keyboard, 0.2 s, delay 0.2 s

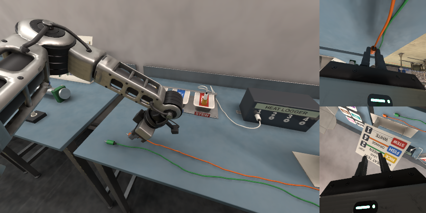R 505 80 -154, 62 42 66, -71 66 25, 32. L -96 372 314, -61 77 18, -29 -1 -96, 14. Base. Head 17 38. Camera 422, 0 61 79, 100 0 0

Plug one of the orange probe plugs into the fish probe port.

L> a37 r14 w26 k1 e1 l1 x14
